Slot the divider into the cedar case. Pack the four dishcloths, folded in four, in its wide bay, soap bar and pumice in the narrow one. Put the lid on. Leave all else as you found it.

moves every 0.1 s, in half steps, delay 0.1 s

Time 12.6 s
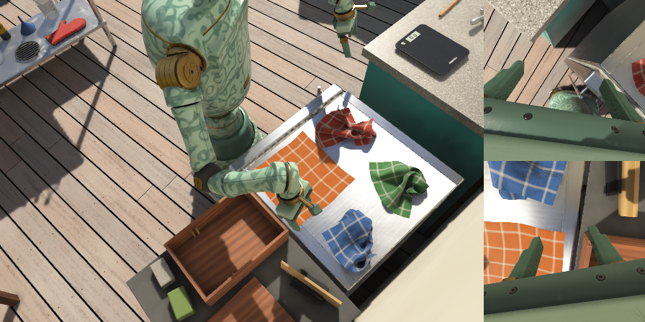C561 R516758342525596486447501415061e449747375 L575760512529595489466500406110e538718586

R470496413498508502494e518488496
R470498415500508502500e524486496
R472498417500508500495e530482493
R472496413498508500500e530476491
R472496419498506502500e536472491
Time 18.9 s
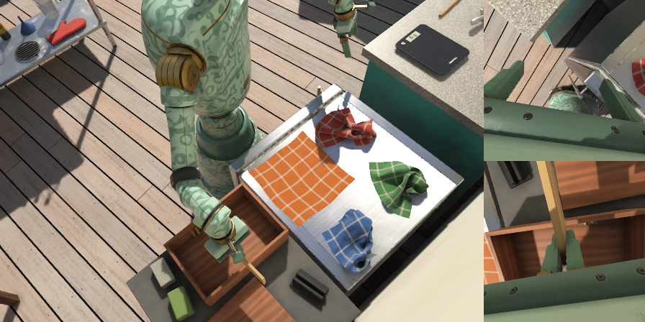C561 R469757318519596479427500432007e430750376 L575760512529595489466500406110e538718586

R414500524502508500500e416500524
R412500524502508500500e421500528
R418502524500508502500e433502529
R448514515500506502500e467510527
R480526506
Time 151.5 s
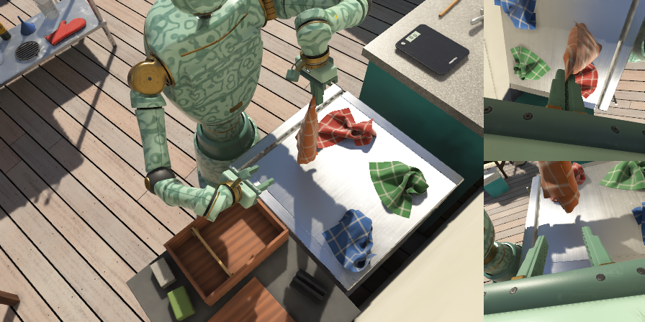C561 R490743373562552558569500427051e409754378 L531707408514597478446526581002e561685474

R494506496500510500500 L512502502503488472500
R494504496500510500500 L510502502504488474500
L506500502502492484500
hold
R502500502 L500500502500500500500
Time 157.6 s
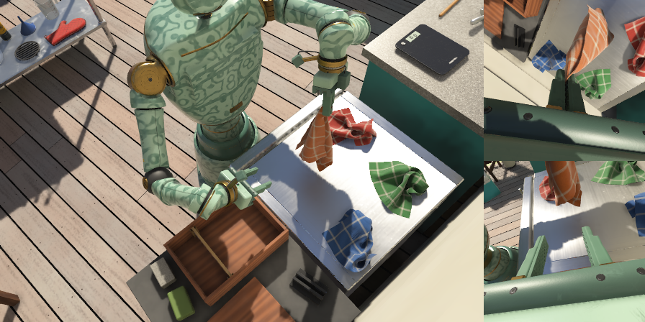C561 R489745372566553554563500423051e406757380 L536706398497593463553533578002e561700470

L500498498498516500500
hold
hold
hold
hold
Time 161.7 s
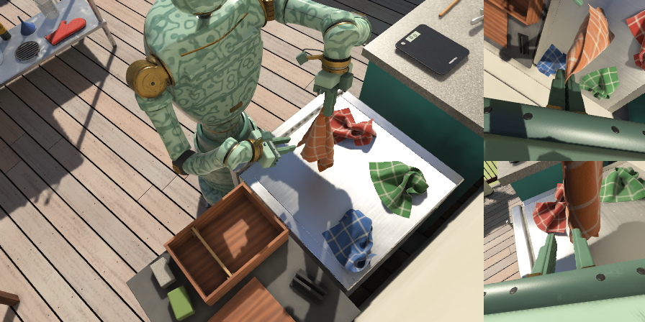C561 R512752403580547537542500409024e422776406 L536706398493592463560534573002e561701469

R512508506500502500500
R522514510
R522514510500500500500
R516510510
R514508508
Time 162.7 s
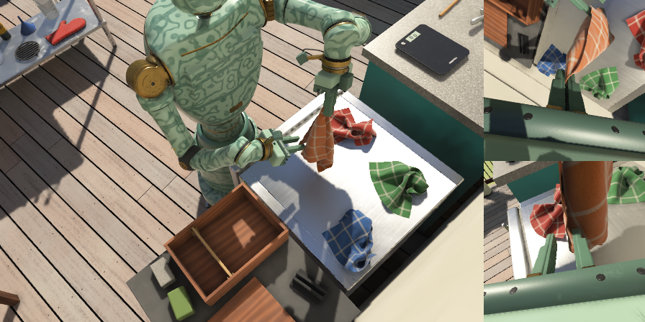C561 R520756406580547537542500409024e427777411 L536706398494592463560534573002e561701469

hold
hold
hold
hold
hold
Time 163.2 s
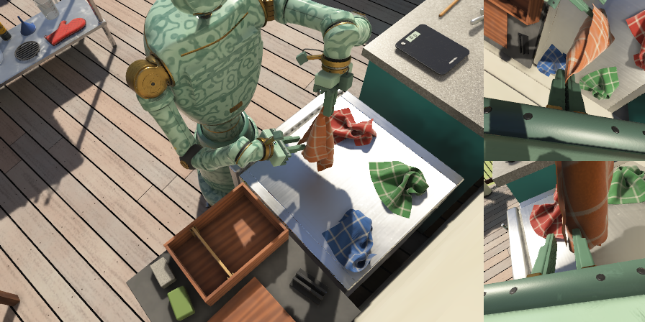C561 R520757406580547537542500409024e427777412 L536706398494592463560534573002e561701469

hold
hold
hold
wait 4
R502500502500500500494
R504500502500500500488
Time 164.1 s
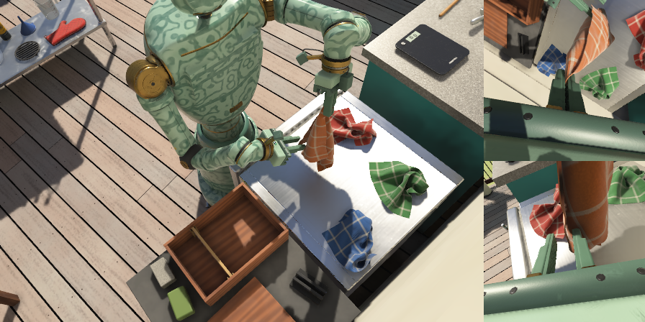C561 R520757406580547537542500409024e427777412 L536706398493592463560534573002e561701469

R506500504
R504500504
R502500502
hold
R500500502500500500488
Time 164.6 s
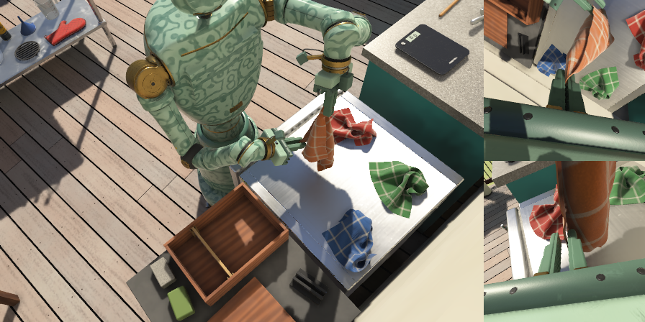C561 R521757407580547537542500409012e428777412 L536706398493592463560534573002e561701469

hold
hold
hold
hold
hold
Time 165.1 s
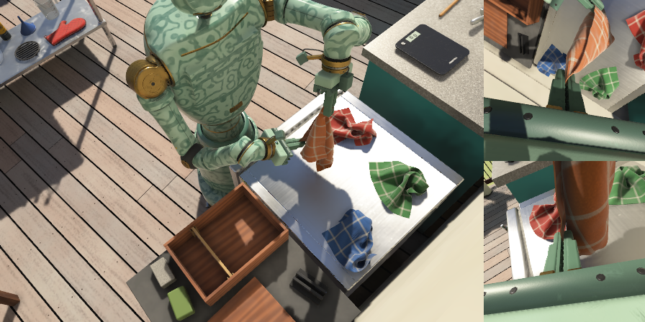C561 R521757407580547537542500409002e428777413 L536706398493592463560534573002e561701469

hold
hold
hold
hold
R486490492494502506500 L498504510502488502500
R472480487486502514500 L496508518502476504500
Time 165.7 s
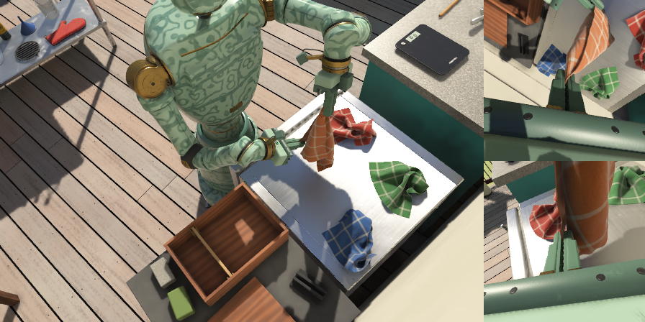C561 R521757407580547537542500409002e428777413 L536706398493592463560534573002e561701469

R464476483482500518500 L494508522502472504500
R466478483482500518500 L496508524502474504500
R466478483484502516500e491464442 L496508524502474504500
R466476485484502516500e491462444 L496508524502472504500
R466476485484500518500e491454440 L496508524502470504500
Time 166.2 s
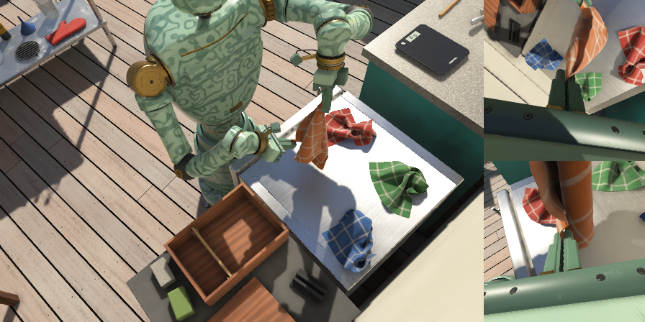C561 R513752402573563528541493409002e425770397 L535708403499593463539534585002e565699475

R466476483484500518500 L496508524502470504500
R466476483482500518500 L496508522502472504500
R464476483482500518500 L494508524502472504500
R464476483484502516500 L494508524502472504500
R466476483484502516500 L496508524502472504500
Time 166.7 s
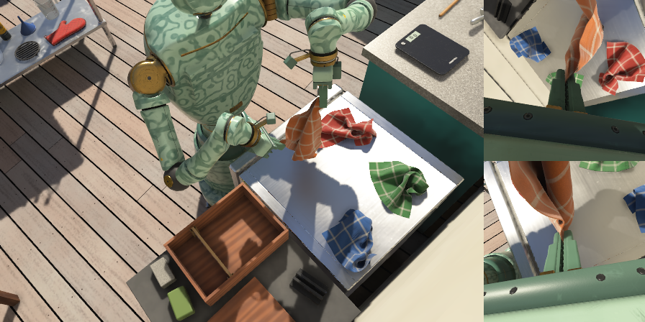C561 R504745397561578516542485410002e422756381 L534711409506593465514534593002e567695480

R470472489480498516500 L492510524498472504500
R472468495478498516500 L490512526496470502500
R472468499478498514500e501428468 L488512526496470502500
R472468497478496514500e499430472 L488510526496470502500
R472468495478496514500e500424476 L488510526496472502500
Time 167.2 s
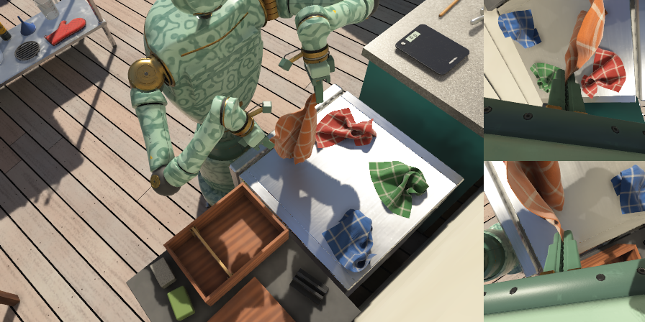C561 R495738395549587501545476414002e419737370 L532714416512593465487536592002e569691485

R472468495478498514500e498420480 L488512526496472502500
R472466497476498514500 L489512528496470502500
R472466497476498514500 L489512528496470502500e500484512
R472466497478498514500e488408490 L489512528496472504500e498486508
R472466497478498514500e486404496 L488512526496472504500e496482510
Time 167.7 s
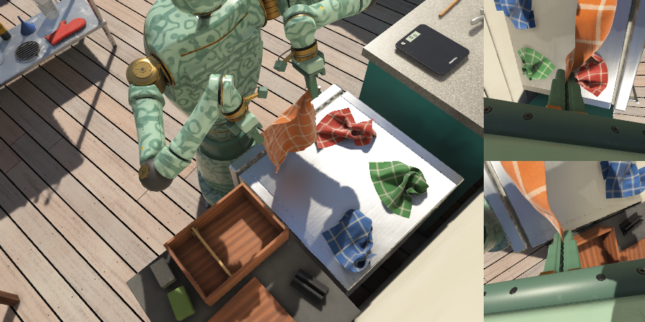C561 R488729393537591483551464421002e418716365 L529718423520592465462540584002e569686489

R472466495478496514500e486406502 L488512526496470502500e498478506
R474466494480496514500e486416508 L490510526496472502500e494480506
R482480498488498508500 L492506516496484500500e496486504
R494492500494500504500 L498502506498494500500
hold
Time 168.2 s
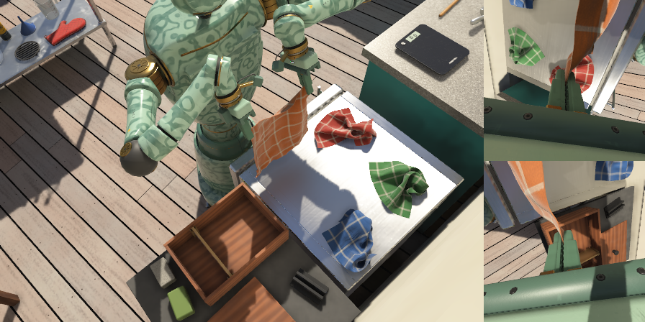C561 R481721392527591468557458429002e415694365 L527721429526591467444542571002e568681491

R500500500500500500500 L500500500
hold
hold
R500498502
hold
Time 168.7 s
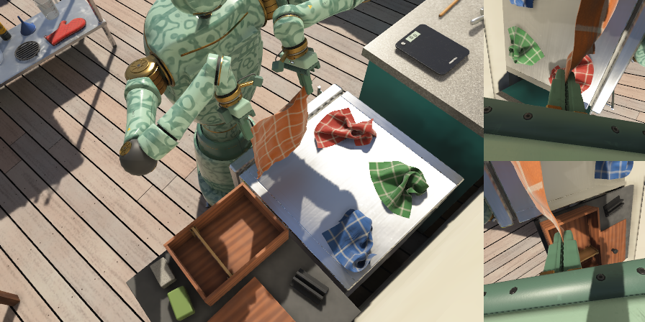C561 R481721392527591467557458430002e415694365 L527721429526591467443542571002e568681491

hold
hold
hold
hold
hold
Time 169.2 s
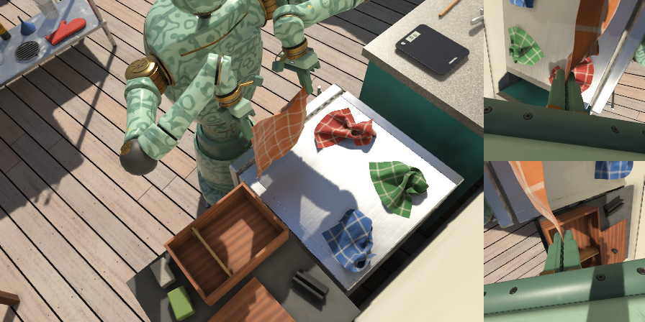C561 R481721392527591467557458429002e415694365 L527721429526591467443542571002e568681491

hold
hold
hold
hold
hold
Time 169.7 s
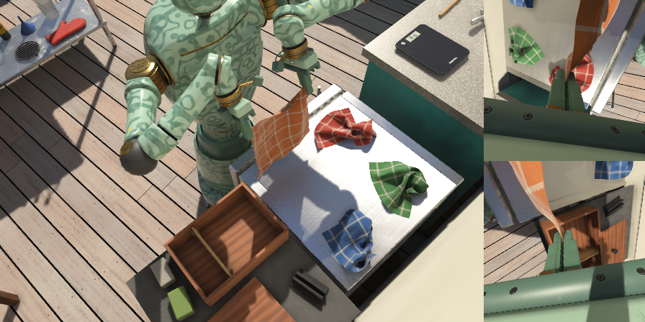C561 R481721392527591467557458429002e415694365 L527721429526591467443542571002e568681491

hold
hold
hold
hold
hold
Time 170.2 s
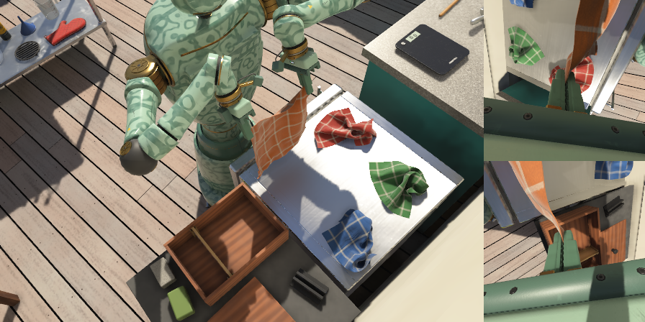C561 R481721392527591467557458429002e415694365 L527721429526591467443542571002e568681491

hold
hold
hold
hold
hold
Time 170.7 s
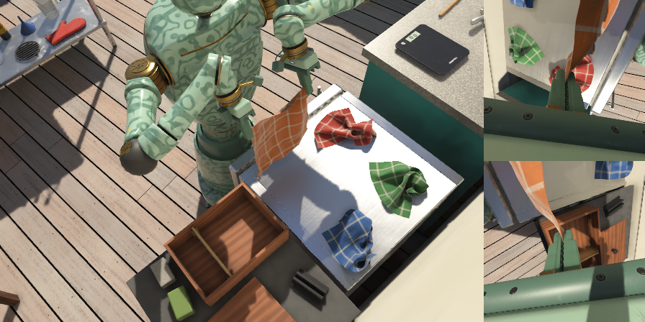C561 R481721392527591467557458429002e415694365 L527721429526591467443542571002e568681491

hold
hold
R498500502 L498500504
R486508514506500504500 L488508518506498504500
R475516528510500508500 L479514532510498508500
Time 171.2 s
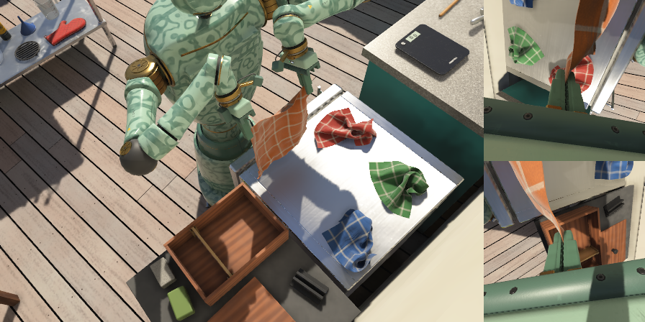C561 R481721392526591468557458429002e415694365 L526721429526591468443541571002e568681491

R469518535512498510500 L473518539512500510500
R471520533512498510500 L477520534512500512500
R490524508508500506500 L494524510
R514530482 L514530484
R525532470 L523534470
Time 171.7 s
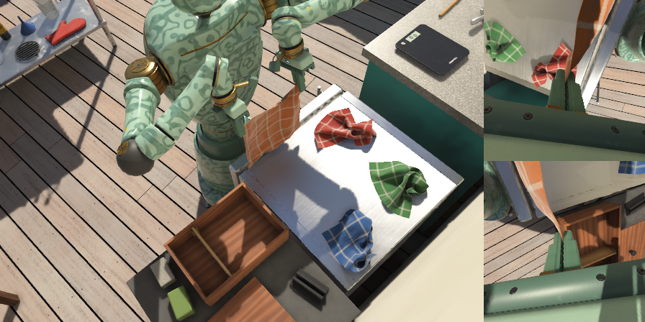C561 R476727398520595476560469426002e413694365 L522727436519595476440531574002e569681492

R527532467e512548496 L525532468
R525532470 L525532470500500500500
R525532470500500500500 L525532470
R525532468 L525534468
R527534467 L525534468
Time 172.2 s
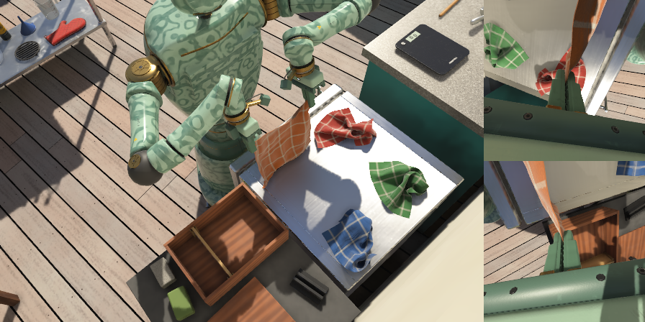C561 R483736389519595477560470426002e415706364 L530736427519595477440530574002e571691489

R527534469 L525534468e504544490
R527532469 L525532468e504544492
R525534468 L527534467
R525534468e512552508 L525536468
R527534469 L525536470
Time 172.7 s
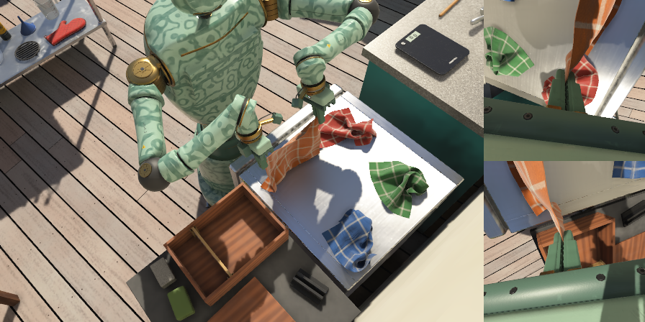C561 R490745381519595477560470426002e418717365 L536745419519595477440530574002e571702486

R527534469 L525534470
R527534469 L525534468
R525534470 L525534468
R523534470500500500500 L523532472500500502500
R521532474502500500500 L521530474502500502500
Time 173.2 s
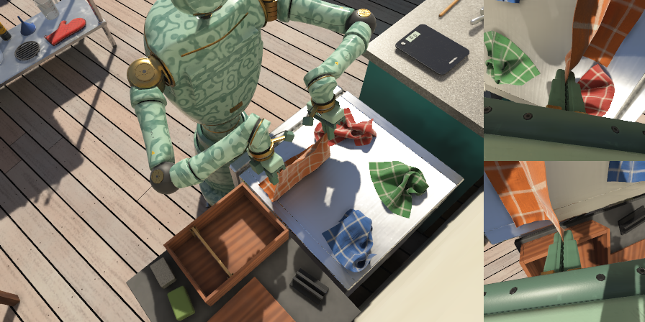C561 R498756371519595477560470426002e422729368 L544756409519595477440530574002e570711483

R522530476502500502500 L521530474502500502500
R521528474502500502500e520528516 L519530474504498502500
R521528474502500502500 L520530476504498504500
R521530474504500502500 L521528474502500504500
R523530474504498502500 L521530474502500504500
